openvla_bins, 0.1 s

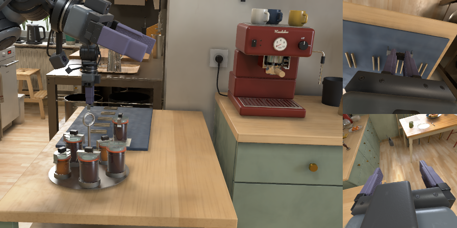R -49 -113 656, 91 41 3, -8 27 -96, 94. L -357 -60 1694, -4 96 27, 1 -27 96, 21. Base. Camera 1302, 4 -96 -28

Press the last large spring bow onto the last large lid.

128 128 128 128 128 128 255 134 126 112 127 138 131 0 128 128 128
